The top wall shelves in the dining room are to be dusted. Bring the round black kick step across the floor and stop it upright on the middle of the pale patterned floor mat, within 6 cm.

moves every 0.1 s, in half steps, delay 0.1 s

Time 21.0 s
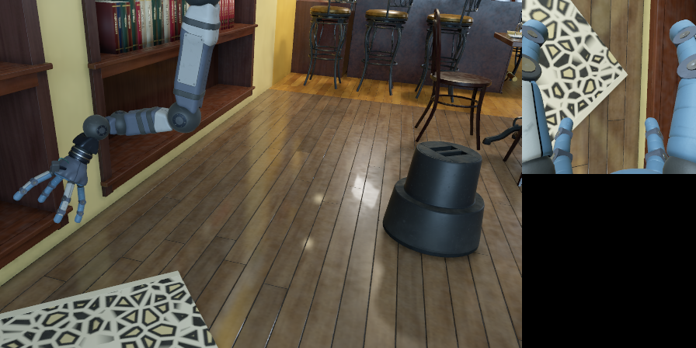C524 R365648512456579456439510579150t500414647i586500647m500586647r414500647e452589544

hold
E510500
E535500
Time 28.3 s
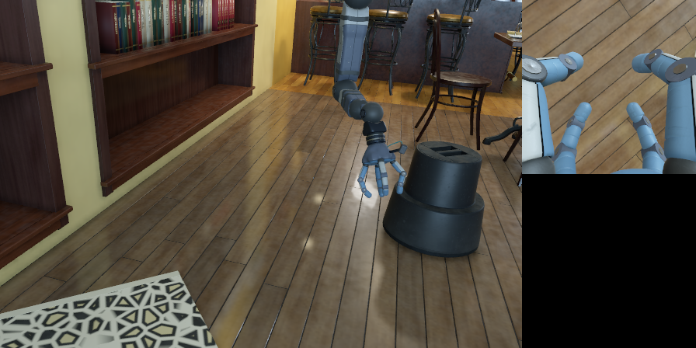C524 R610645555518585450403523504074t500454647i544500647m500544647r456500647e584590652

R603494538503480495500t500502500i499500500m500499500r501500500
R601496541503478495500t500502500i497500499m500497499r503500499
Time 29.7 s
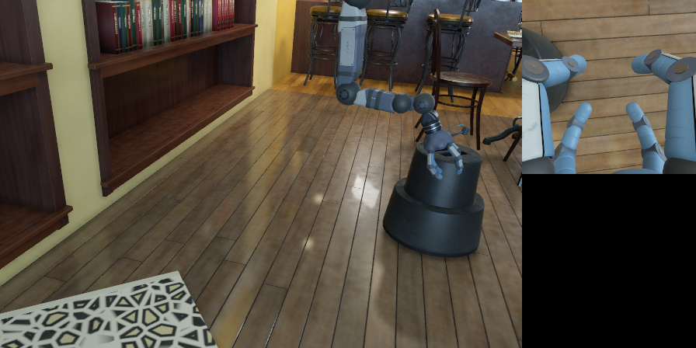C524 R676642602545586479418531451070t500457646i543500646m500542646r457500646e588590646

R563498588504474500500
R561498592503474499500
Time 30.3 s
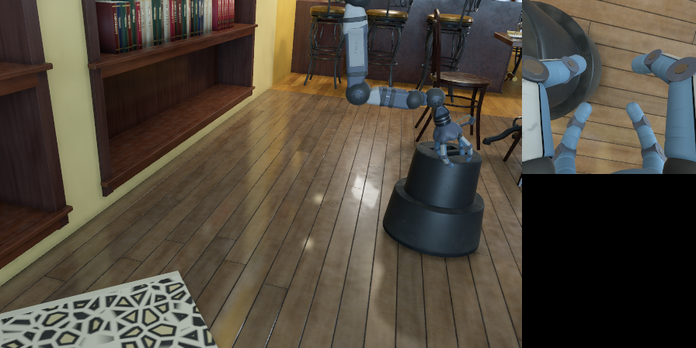C524 R694642632549587495435532431070t500457646i543500646m500542646r457500646e598589645

R538500602503474502500
R536498603502474501500
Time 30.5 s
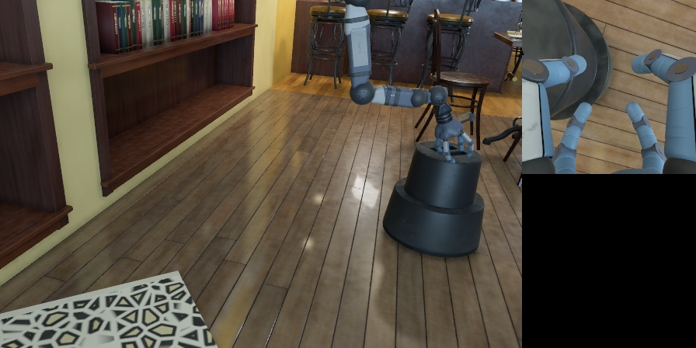C524 R698642643548588500442532425070t500457646i543500646m500542646r457500646e601588646

R533496604503474499500
R528496605503474502500
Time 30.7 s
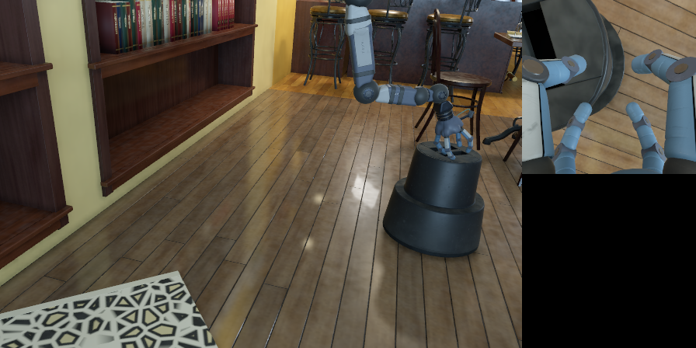C524 R702641654548588505449532420070t500457646i543500646m500542646r457500646e605587648

R521498601503476502500
R516496590502480501500
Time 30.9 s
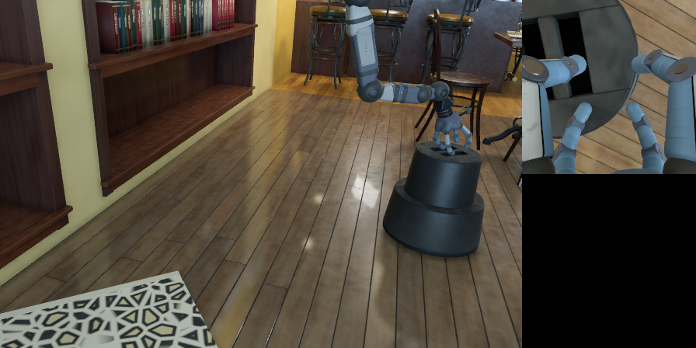C524 R704641665546588510456533416070t500457646i543500646m500542646r457500646e609586650

R511498573502482501500
R507498552502486501500
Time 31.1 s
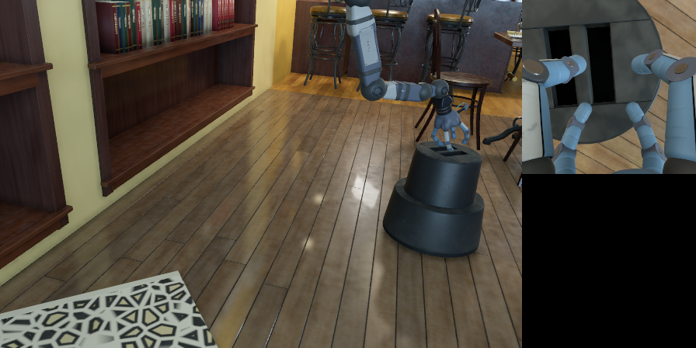C524 R706641674545588513461533414070t500457646i543500646m500542646r457500646e612585652

R505498535502492501500
R502498517
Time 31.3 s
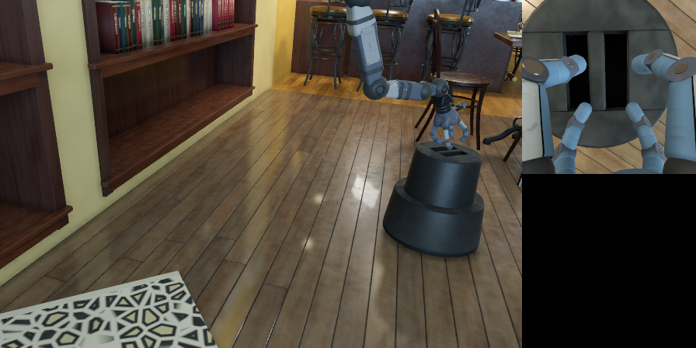C524 R706641678544588515464533413070t500457646i543500646m500542646r457500646e613585653

R502500505
hold
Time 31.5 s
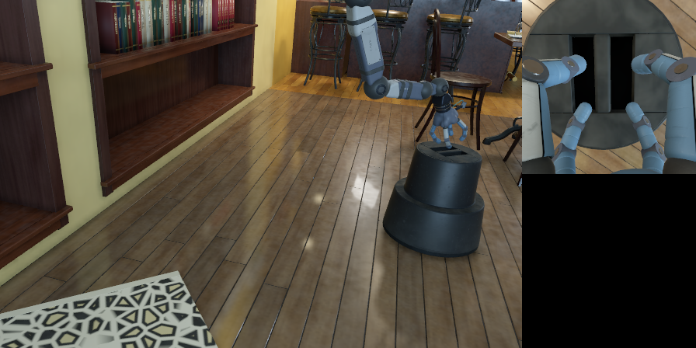C524 R706641679544588515464533413070t500457646i543500646m500542646r457500646e614585653

hold
R499508506500498500500t500501500i499500500m500499500r501500500
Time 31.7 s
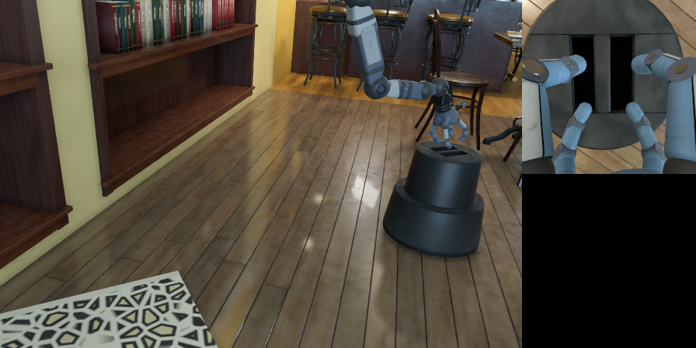C524 R706641678544588515464533413070t500457646i543500646m500542646r457500646e614585653

R499518511t500505500i496500500m500495500r504500500
R502530513500498500500
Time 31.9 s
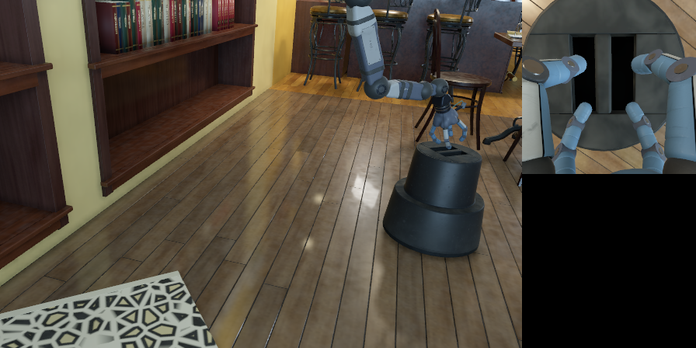C524 R706642680544588516465533412067t500458646i542500646m500541646r458500646e614585653

R507538511t500505500i496500500m500495500r504500500
R512544507t500505500i496500500m500496500r504500500
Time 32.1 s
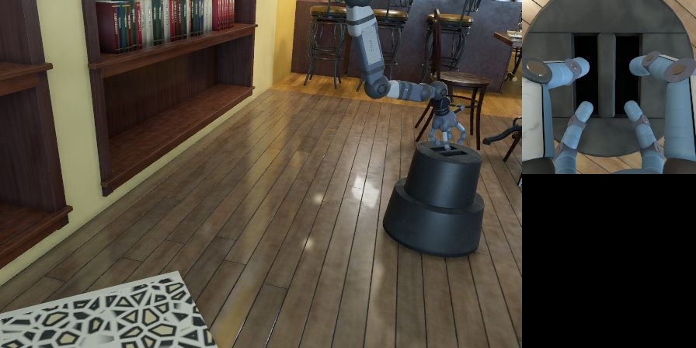C524 R707647681544588516465533412061t500461646i539500646m500538646r461500646e615584654

R517548507t500504500i496500500m500496500r504500500
R517550507t500504500i496500500m500496500r504500500
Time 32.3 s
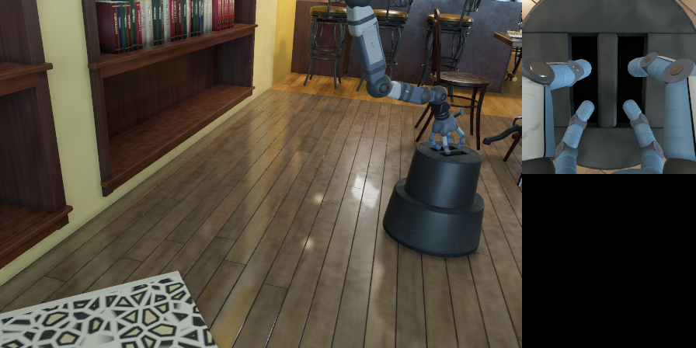C524 R709652681544588516465533412055t500465646i537500646m500536646r463500646e618583655

R517550507t500504500i496500500m500496500r504500500
R513542505t500504500i496500500m500496500r504500500
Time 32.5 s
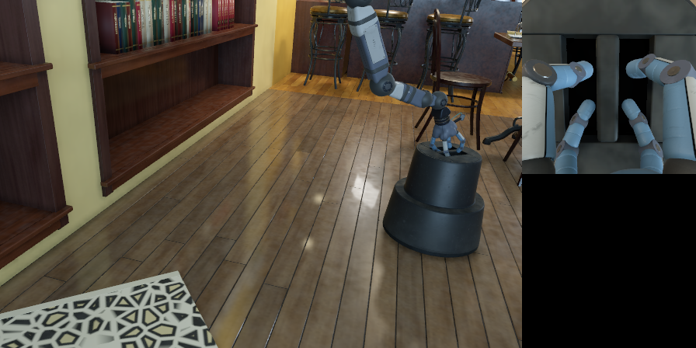C524 R710657682544588516465533412051t500467646i535500646m500533646r465500646e621581656

R511530501t500504500i496500500m500496500r504500500
R505522498501498498500t500504500i496500500m502496500r504499500
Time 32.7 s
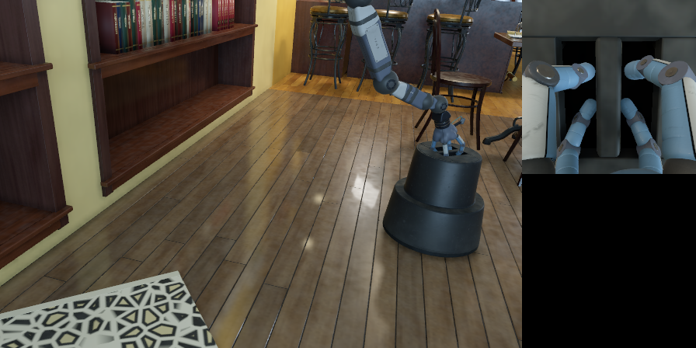C524 R712660683543589516465533412044t500469646i533500646m498529646r469501646e624580657

Rt500504500i496500500m502496500r504499500
Rt500504500i496500500
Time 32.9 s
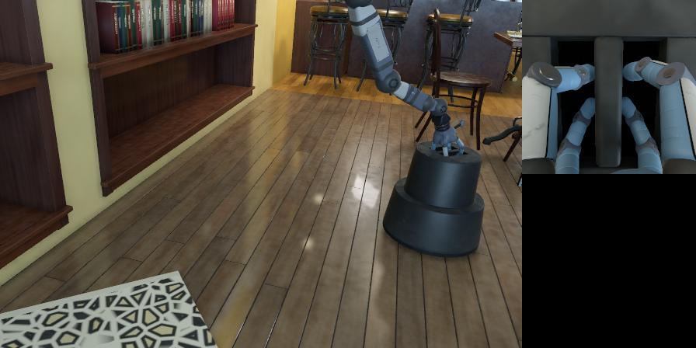C524 R712661683544588516466533412040t500471647i530500646m499527646r470501646e625579657

Rt500499500i496500500m501496500r504499500
Ri496500501m501496501r504499501
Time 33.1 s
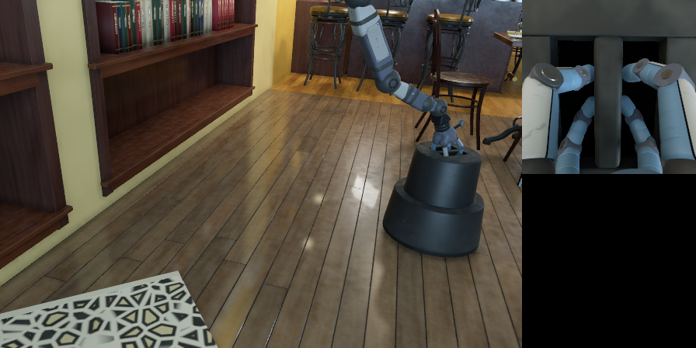C524 R712661683544588516466533412038t500471647i528500646m500525646r473500646e625580657

Ri496500501
R501498498i495500500m500496500r504500500
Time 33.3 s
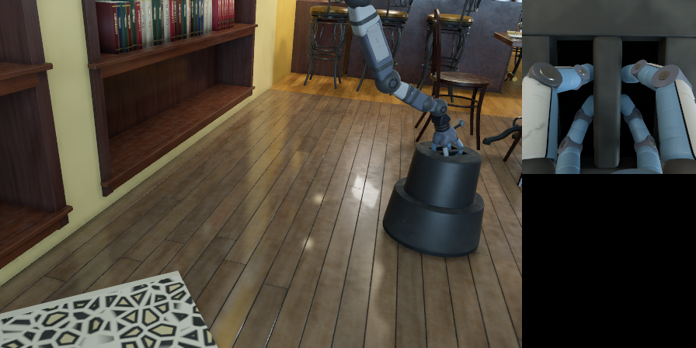C524 R712661683544588517466533412038t500469647i526500647m500523647r475500647e625580657

Ri494500500m500494500r505500500
Ri499500500m500494500r506500500
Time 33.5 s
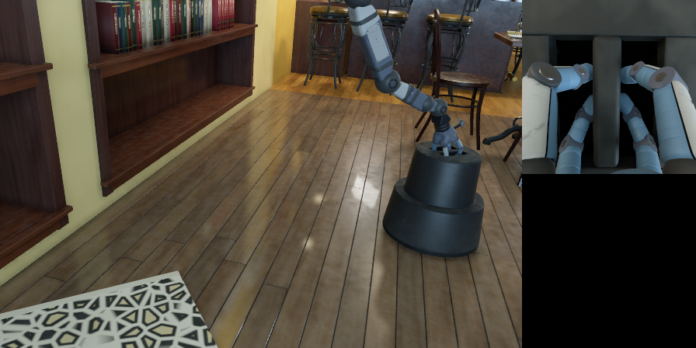C524 R712661683544588517466533412035t500469647i524500647m500520647r477500647e624580657

Rm500495500r505500500
Rm500494500r506500500
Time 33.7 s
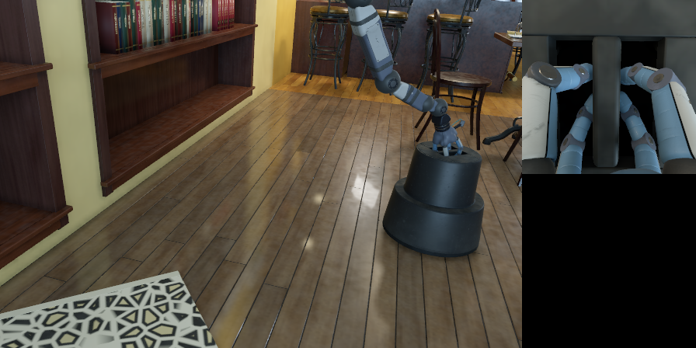C524 R712661683544588517466533412032t500469647i524501647m500517647r480500647e624580657

Rm500494500r506500500
Rm500494500r506500500
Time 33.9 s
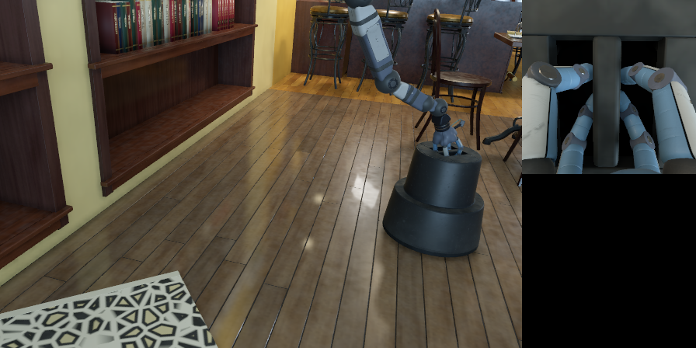C524 R712661683544588517466533412029t500469647i524501647m500514647r483500647e624580657

R503498499r506500500
Rt500506498i491499496m500493496r507500496
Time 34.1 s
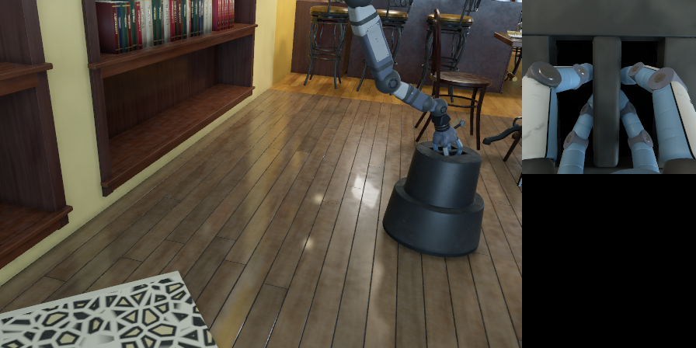C524 R712661683544588517466533412026t500469647i524501647m500511647r486500647e625580657

Rt500515494i477499489m500481487r519500488
R501494498t500524489i467499480m500471478r529500478
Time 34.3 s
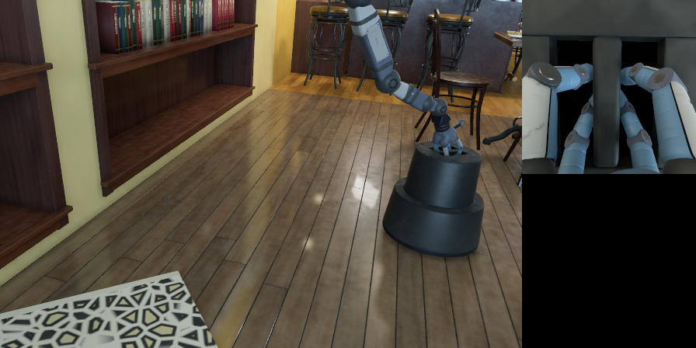C524 R712661683544588517466533412019t500471646i521502646m501506644r490499645e625580657

R501488498t500525487i467497479m499472478r528502479
R504472498t500525487i473493483m497475481r524504483
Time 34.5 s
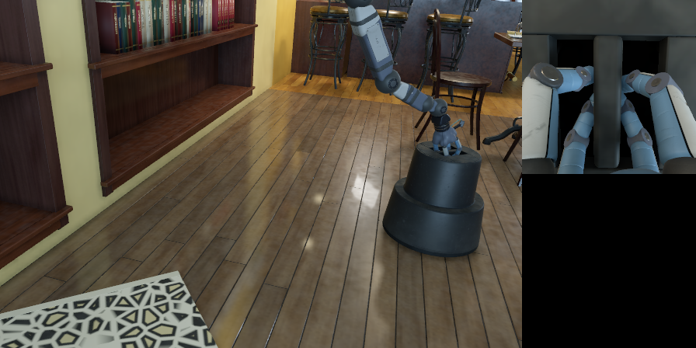C524 R711662683544588517466533412012t500475645i515506643m503503641r495496641e624580657

R507454499i472494482m497475481r525504482
R512438502t500521489
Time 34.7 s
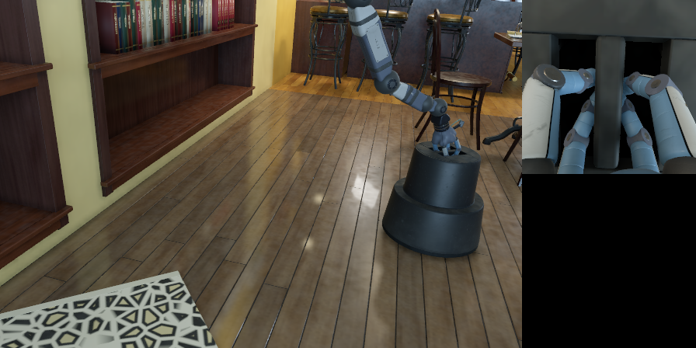C524 R710660682543589516466533412010t500477645i513508643m502503642r494496642e623581656

R516434504r526504481
R510426503t500520489i474491482m499474480r527504480
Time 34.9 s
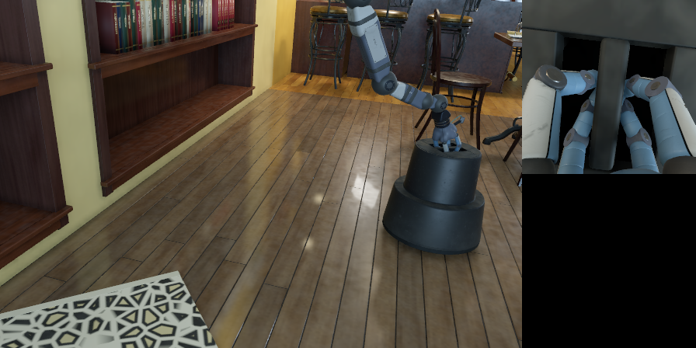C524 R711655682544588516466533412008t500479644i512510642m501502641r494495642e621581656

R505438503
R506458501
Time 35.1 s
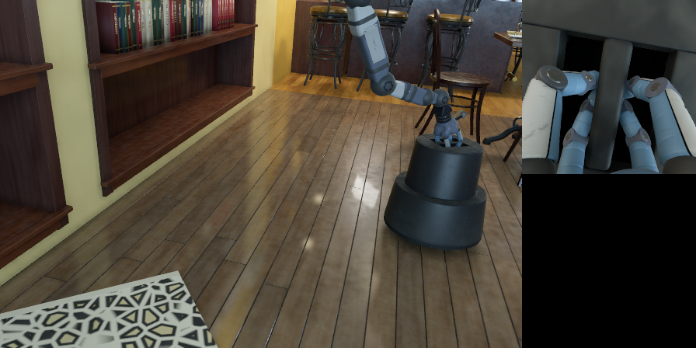C524 R711649682544588517466534412006t500480644i512510642m501502641r495493642e620582655

hold
hold
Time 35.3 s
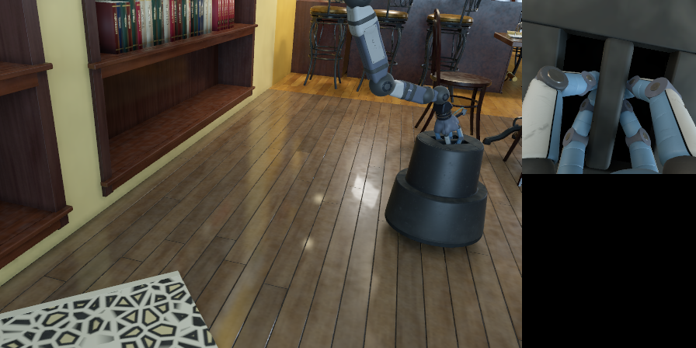C524 R711649682544588517466534412006t500480644i512510642m501502641r495493642e620582655

hold
hold
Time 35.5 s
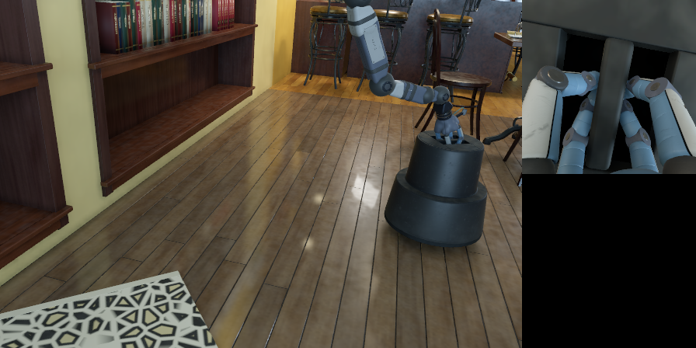C524 R711649682544588517466534412006t500480644i512510642m501502641r495493642e620582655

B501496500
B504491500
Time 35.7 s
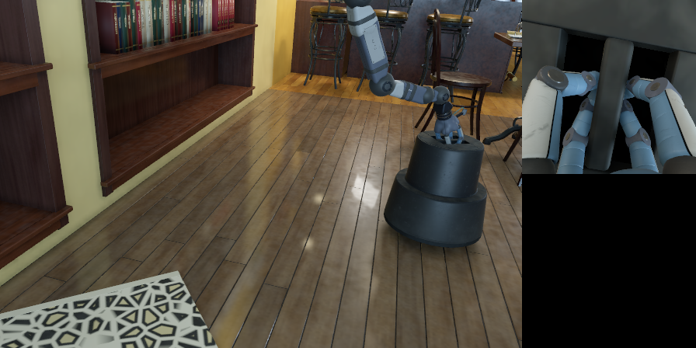C524 R711649682544588517466534412006t500480644i512510642m501502641r495493642e619582655

B507484500
B509477500
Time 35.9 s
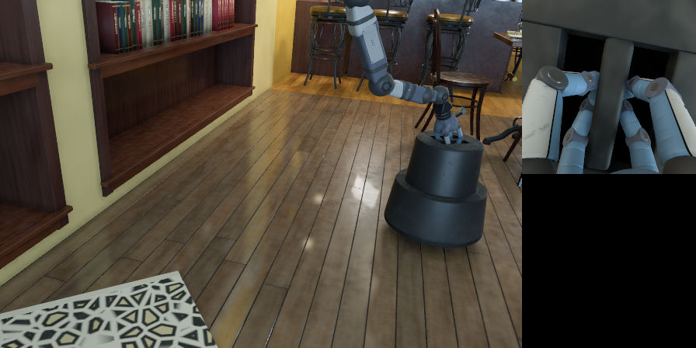C524 R708649680545588517466534412006t500480644i511510642m501502641r495493642e617582653

B511470500
R500488500 B513464500
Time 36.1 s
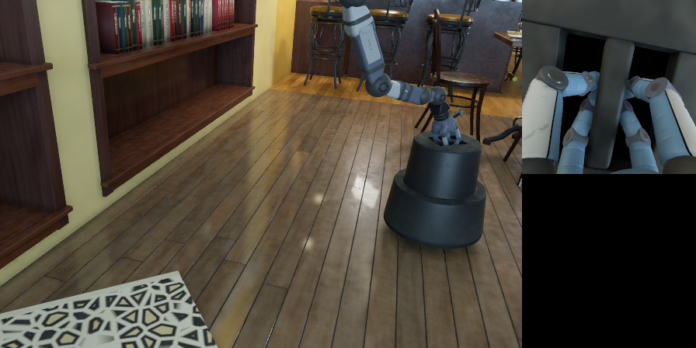C524 R703649677545588517466534412006t500481644i511510642m501502641r495493642e612582649

B516458500
B518453500
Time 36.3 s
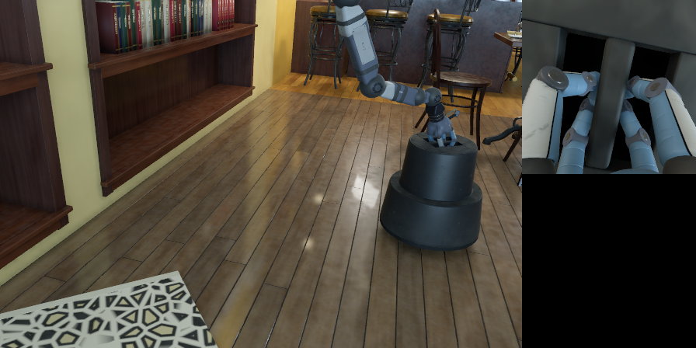C524 R696649671545588517466534412005t500481644i511510642m500502641r495493642e604582644

B520448500
B521444500
